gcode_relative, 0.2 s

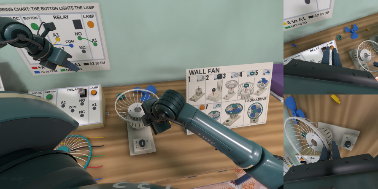R 375 209 121, 20 42 -88, -39 -79 -47, 10. L 330 544 276, 59 10 -80, 16 -99 -1, 9. Base. Head 34 41. Camera 99 48 545, 62 43 -66, 57 -82 0

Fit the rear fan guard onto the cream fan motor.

T1 G91 G1 X-1.2 Y0.8 Z-2.0 A-0.5 B-0.2 C0.5 S0.0
T2 G91 G1 X0.0 Y0.0 Z0.0 A0.0 B0.0 C0.0 S9.4
